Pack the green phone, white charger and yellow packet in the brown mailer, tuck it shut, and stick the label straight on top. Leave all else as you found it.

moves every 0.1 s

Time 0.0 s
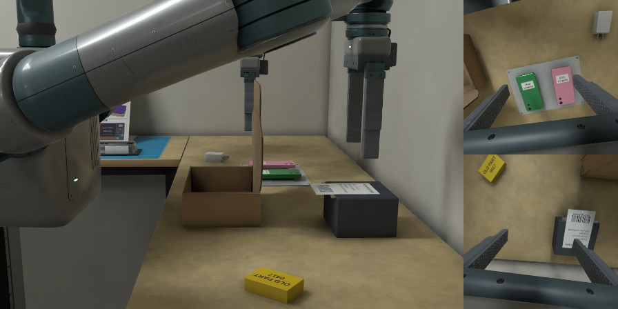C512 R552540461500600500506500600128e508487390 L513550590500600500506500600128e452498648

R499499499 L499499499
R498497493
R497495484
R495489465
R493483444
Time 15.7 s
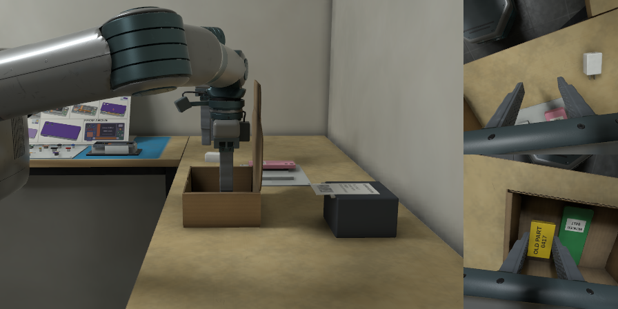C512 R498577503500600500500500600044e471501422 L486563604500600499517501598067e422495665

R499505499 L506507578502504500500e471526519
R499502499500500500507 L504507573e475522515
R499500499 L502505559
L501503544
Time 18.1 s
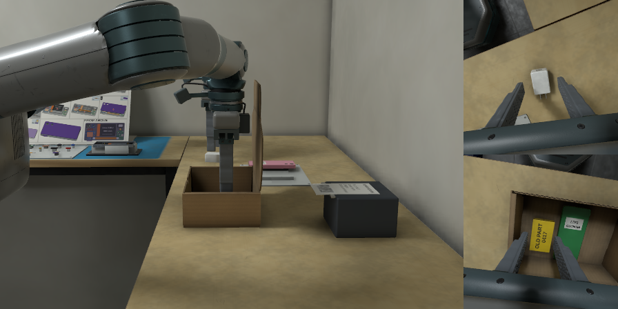C512 R497573502500600500500500600051e471499422 L488574637500600500520500598067e411508672

R492443488500514500500e487465492 L498521499
R487445476500527500500e482465480 L499513499
R484450465500538500500e477466470 L499506499500500499466
R486457454500548500500e473469462
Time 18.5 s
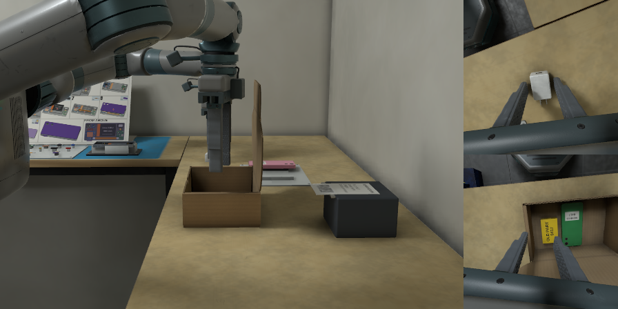C512 R494554495500600500529500596051e465487417 L488580637500600500520500598037e411510673

R491462447500553500493e470473459
R500464444500556500500e470477461
R508465443500557500481e470479464
R515464443500558500500e472480470 L499499500500500500495
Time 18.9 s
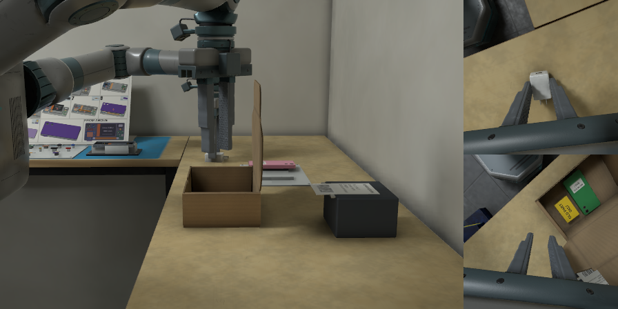C512 R494543478500600500579500561031e455479404 L488580637500600500520500598035e410511673

R520464442500558500492e474482475
R522465444500552500500e477485479
R521468448500543500500e482489484
R516475458500528500500e487492489 L499499499
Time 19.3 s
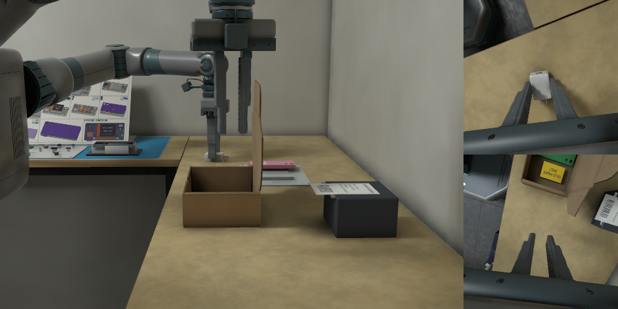C512 R501532460500600500599500510023e447474396 L488580637500600500520500598035e410511673

R511482469500516500500
R505490482499507500500
R502495491
hold
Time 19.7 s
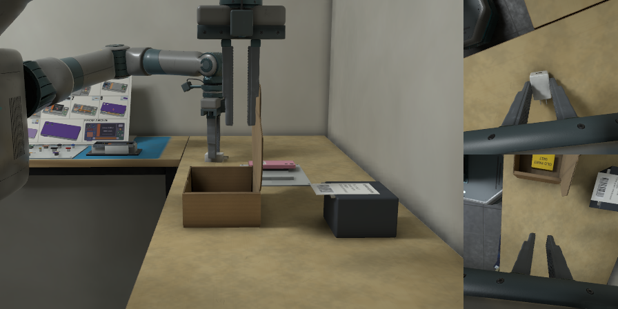C512 R503529454500600500600500500023e444472393 L488580637500600500520500598035e410511673

hold
hold
L499495498
L499490495
L500480484
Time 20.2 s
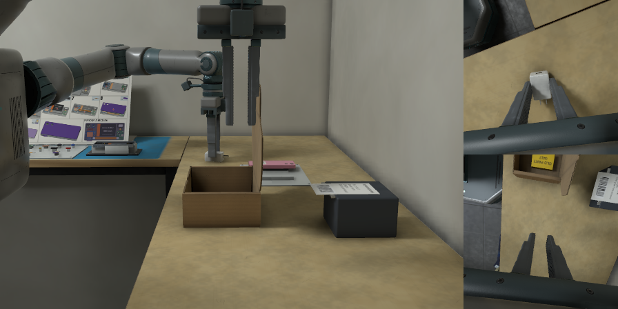C512 R503529454500600500600500500023e444472394 L488579637500600500520500598035e410511673

L501471470500499500500
L502466451501498500500
L504466435500496500500e535468480
L504471424500495501500
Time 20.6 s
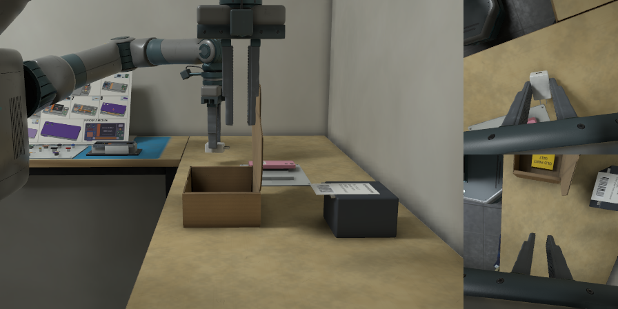C512 R503529454500600500600500500023e444472394 L489569621501600500517499599035e417505669

L504475419500495501500
L503480418500495500500
L503482417499495500500e548468462
L503484414499495500500e550467455
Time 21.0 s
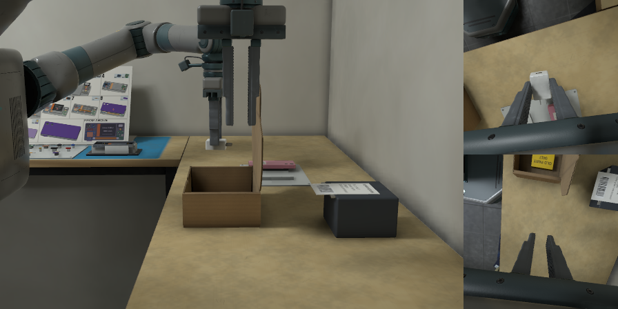C512 R503529454500600500600500500023e444472394 L490562596500600501511499599035e431494659

L504484410499494500500e552466448
L504485409499494500500e551468443
L504486411499495500500e548471440
L504489415499495500500e545475438
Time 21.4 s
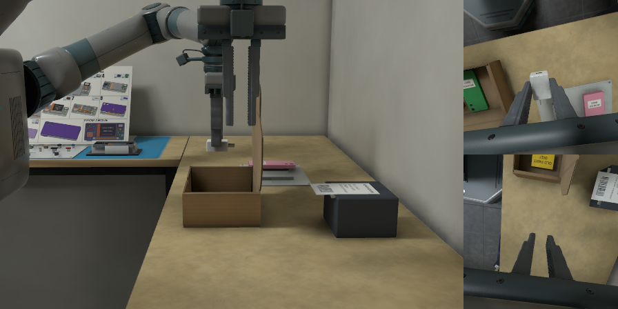C512 R503529454500600500600500500023e444472394 L492559571500600501506499600035e447483642

L505490417499495500500e542479435
L508494418e540483433
L511497421499497499500
L511500435499498499500
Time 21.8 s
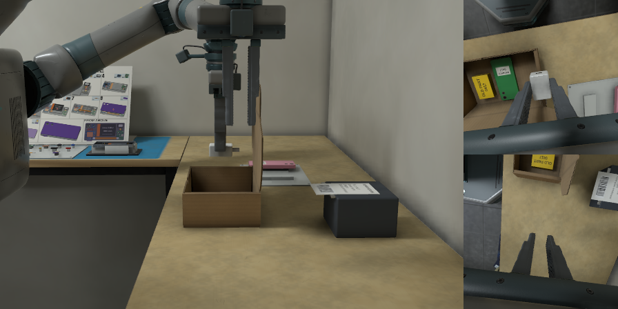C512 R503529454500600500600500500023e444472394 L494556545499600501501499600035e459476621

L510501452
L506500473
L503499488
hold
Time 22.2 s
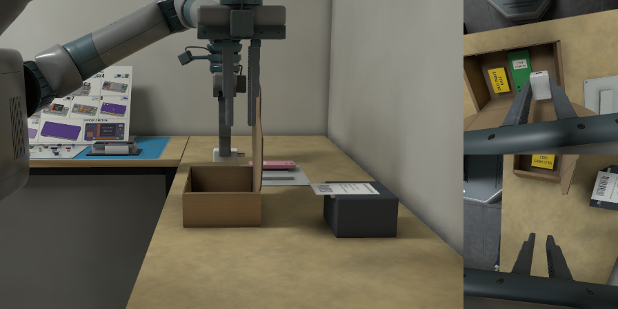C512 R503529454500600500600500500023e444472393 L497557532500600500500500600035e465476610

hold
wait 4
L500499502
hold
hold
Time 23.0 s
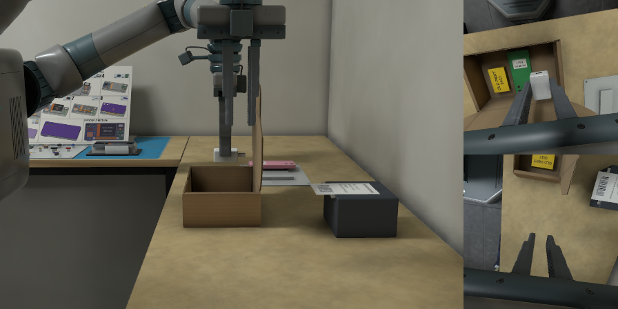C512 R503529454500600500600500500023e444472393 L497557532500600500500500600035e465476610

hold
hold
L498503500
L498508500
L499515501
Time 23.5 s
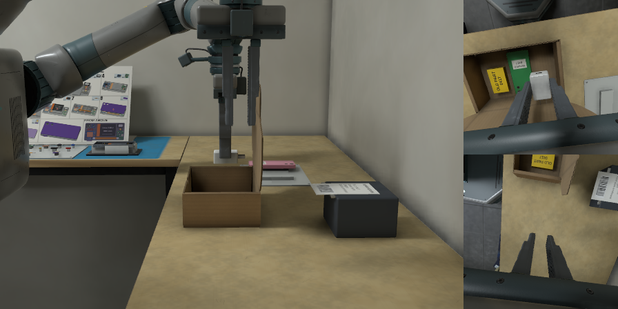C512 R503529454500600500600500500023e444472393 L497558532500600500500500600035e465476610

L499521501
L499526501e507512498
L499529500
L499533500
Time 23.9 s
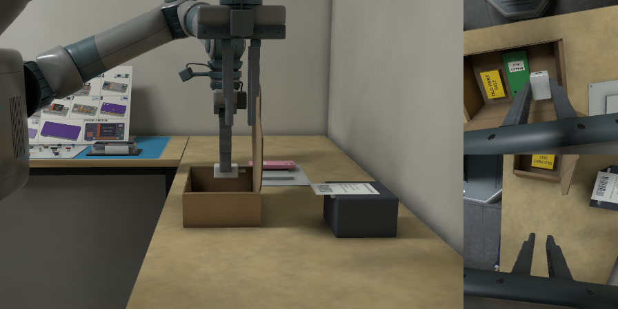C512 R503529454500600500600500500023e444472393 L497567533500600500500500600035e467479610

L499534500
L499531500
L499525500
L499517500
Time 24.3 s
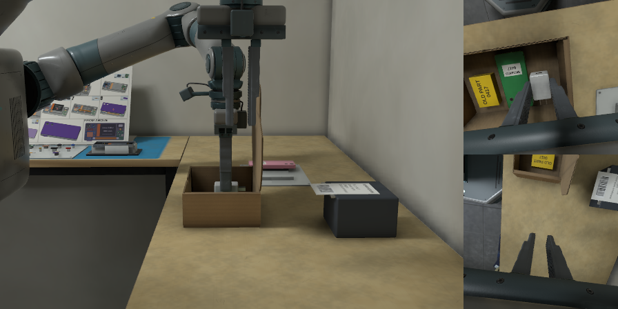C512 R503529454500600500600500500023e444472393 L497577533500600500500500600035e469485610

L498511500
L499506500
L499502500500500500510
L499500501500500500508
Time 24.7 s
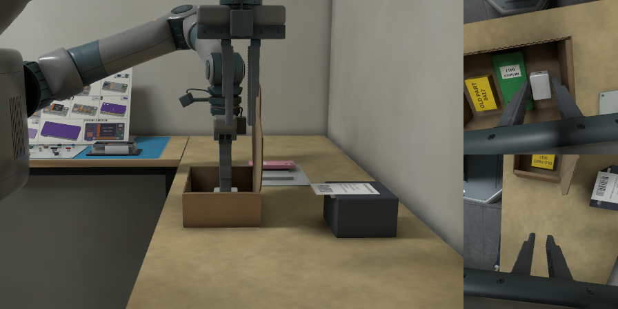C512 R503529454500600500600500500023e444472393 L497579532500600500500500600045e470487609

hold
hold
L499499500
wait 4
R501499508 L499492500
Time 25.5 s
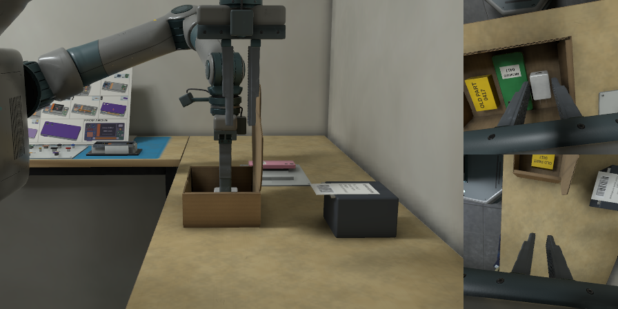C512 R503529454500600500600500500023e444472393 L497579532500600500500500600043e470487609

R505499517 L499483500e496490499
R511498534 L499467501
R516498548 L498454502500503500500
R519497557 L494443506500513500500
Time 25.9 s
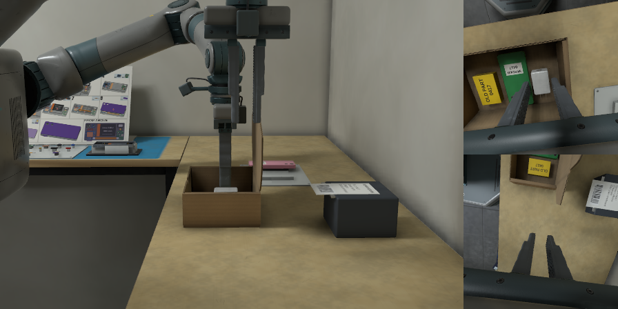C512 R506529462500600500600500500023e449471400 L497571532500600500500500600043e468482610

R520498558 L489439511500525500500
R517498549e522498546 L487439517500540500500e482483519
R513498538e515498536 L488440522500552500500e483488522
R507499522 L495441525500559500500e485493521
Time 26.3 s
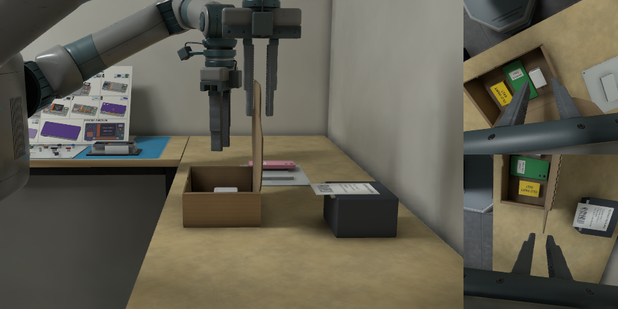C512 R512528479499600499600501500023e456470415 L494552537500600500536500593043e462476616

R503499511 L504443525501562500487e491501517
L515447525501563500500e498509511
L524452524501563500490e503511505
L534463524501558500500e507512499
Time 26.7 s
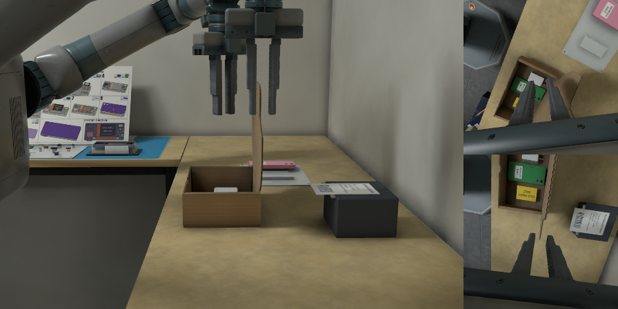C512 R513528481500600500600500500023e457470418 L497535545500600500587500550022e460477621

L542474524501551500500e511513494
L540486520501538500500e511511491
L533494514500524500500
L521499508
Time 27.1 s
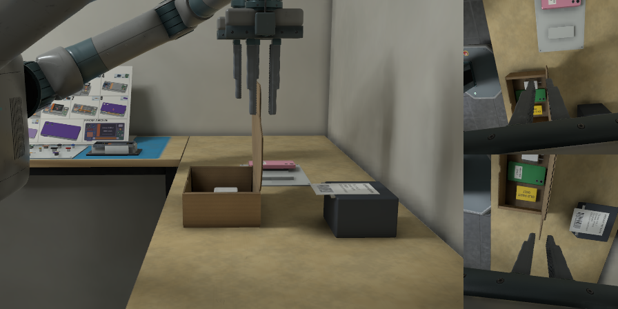C512 R513528481500600500600500500023e457470418 L510528552499600500600501505022e462480620

hold
L503499501501502499500
hold
hold
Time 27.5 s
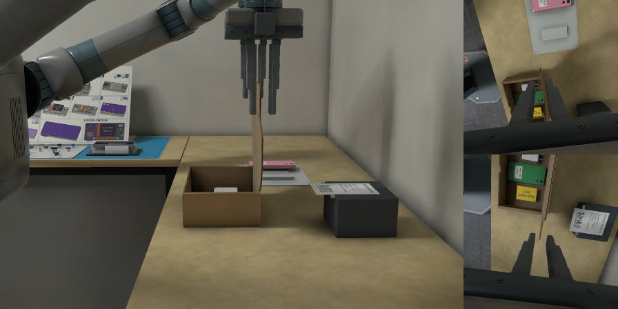C512 R513528481500600500600500500023e457470418 L513528553500600500600500500022e463481619

hold
R499508499 L499508499
R499516499 L499516499
R499526499 L499527500
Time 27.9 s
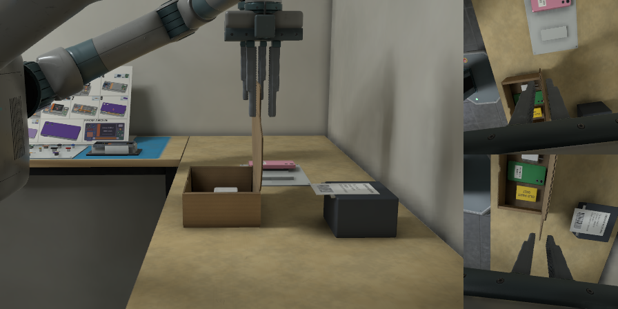C512 R513530481500600500600500500023e457471418 L513530552500600500600500500022e463482619

R499532499500501500487 L499532500500499500487
R499532500500506500500 L499532500500493500500
R498529500500513500500 L498528500500486500500e503511504
R496520500500525499500 L496519499500475500500e500504503
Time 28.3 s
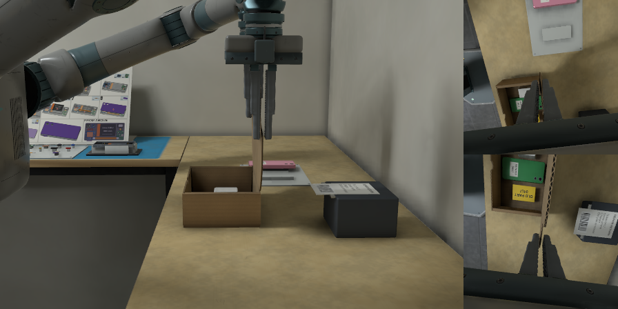C512 R513539481500600500600500497009e459475416 L513539553500600501600500503009e464487621

R494511500501536499500 L493511498500464500500e498498502
R489504502501547499500e494488501 L489504497500453500500e496493502
R485500503501555500500e491482503 L485500495500445500500e495490501
R481500507500560500497 L482500492500440500500e494487500
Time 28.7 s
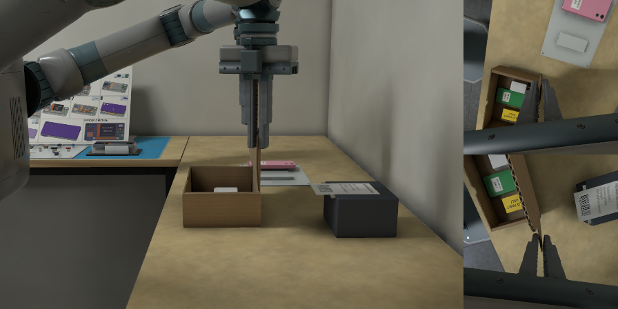C512 R511543482500600500588500452010e457472415 L510543552500600501587500549010e463485622

R481500510500563500507 L482499489500438500497e495486497
R483499511500562500500 L483499487500438500507e496485494
R486499512500558500500 L486499487500442500500e497485492
R490499509500541500500 L490499490500459500500
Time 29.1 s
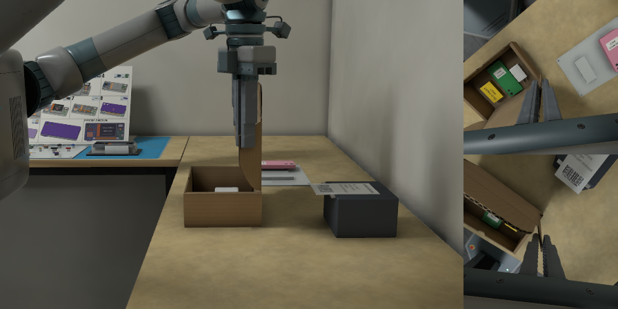C512 R506543485500600500539500408009e453464418 L505543549500600500538500592008e461480621

L494499494500477500500
hold
L499499499
R499499499
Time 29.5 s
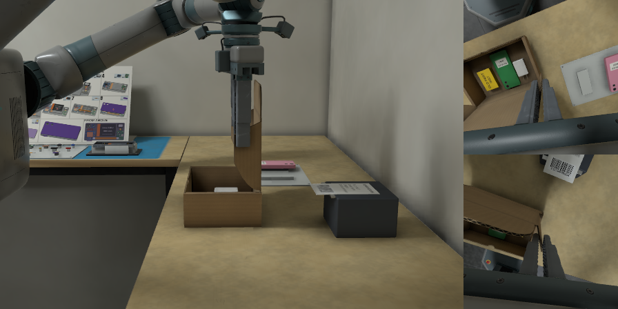C512 R504543487501600500521500402009e453462420 L504543547500600500520500598009e461478620

hold
R497499503500512500500 L498499496500488499500
R495500509500531499500 L496500489500469499500
R491501514501544496500 L493502485499456496500
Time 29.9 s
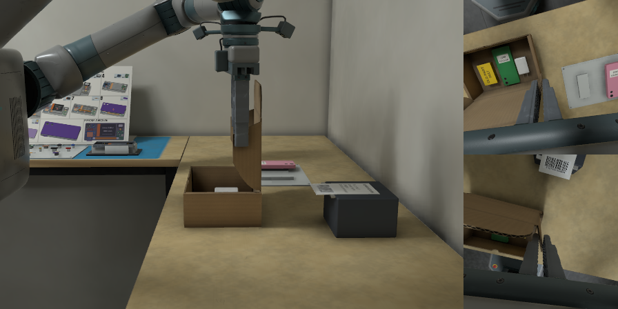C512 R504543488500600500510500401009e452461421 L504543546501600500509500600009e461477620

R489503515502547491500 L490504484498453491500e493482494
R485508511504537483500 L485509487497463482500e486480503
R480513506504524473500 L479514492497476472500e479478511
R476518502503512467500 L476519496498488467500
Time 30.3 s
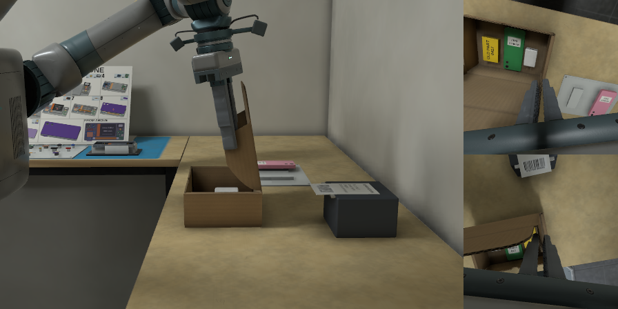C512 R499546492521598500466507406010e445451425 L499546542521598501465506593009e457471619

R475521500502505466500e463462518 L475522499498496466500
R476523499501501469500e476474523 L478523499499499469500
R480523499501500475500e495491518 L482523499499500474500
R484519500501500481500e507502513 L486519499500500481500
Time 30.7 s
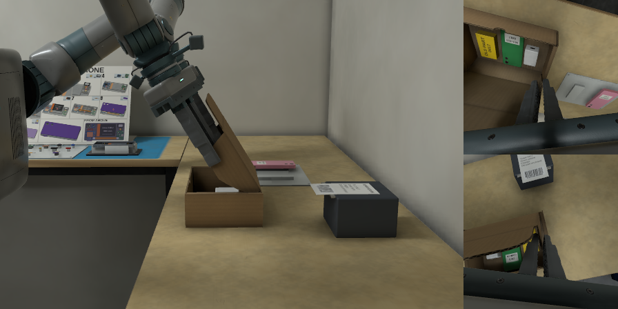C512 R493552492551586500468518407010e435440431 L493552541551586501467518593010e453467621

R490512500501500489500e511507506 L490512499500500489500
L494506500500500495500
hold
L498500500
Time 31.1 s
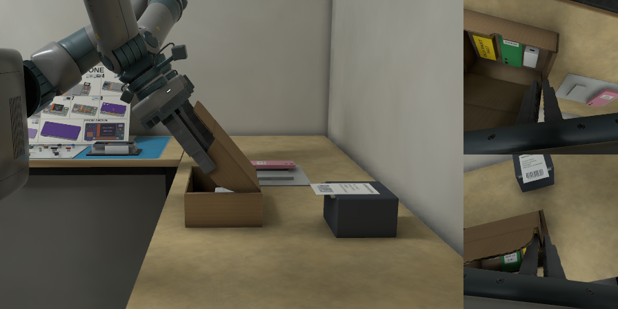C512 R491555492559581501471522407009e437442433 L491555541559581500470522593009e455467619

hold
L499499500500500501507
hold
hold
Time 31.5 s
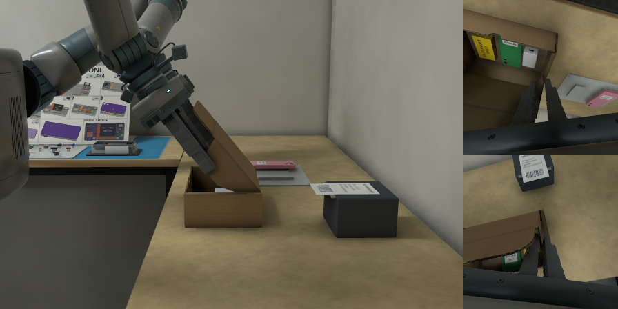C512 R491555492559581500470522407009e437442433 L491555542559581500470522593016e455467619

L499498499504506500500
L500496500510515501516
L500493500516528503500e486488508
L499490499520540504500e480488516
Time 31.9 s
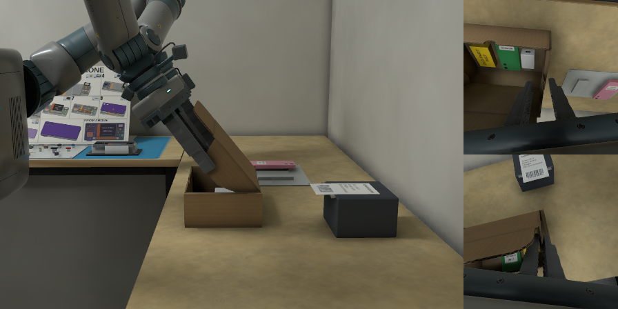C512 R491555492559581501470522407009e437442433 L491554542557582499487511599032e454466620

L498488498520548506510e476492524
L496487497517550507500e477500531
L495486498515550508520
L496484500511548508500
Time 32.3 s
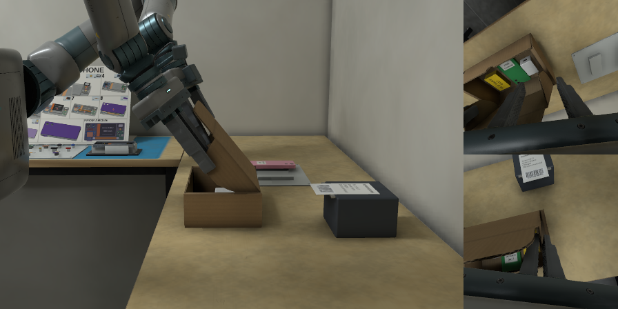C512 R491555492559581500470522407008e437442433 L490551541546588487539493592062e446464628

L497483503510546508500e490524533
L498482504508545509520e502538530
L498480502509547510500e518551520
L499478498511549511518e532555505
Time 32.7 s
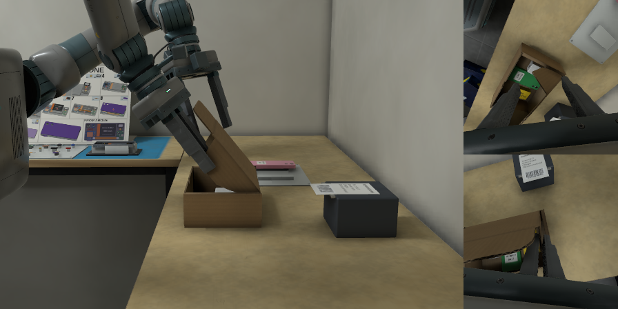C512 R491555493559581500470522407008e437442433 L490545542528593477579491560096e445474638

R499500499 L498479487512550511500e541542483
L495482474512548511512e543521462
L490490459511540510500e542502447
L488496460508527506500
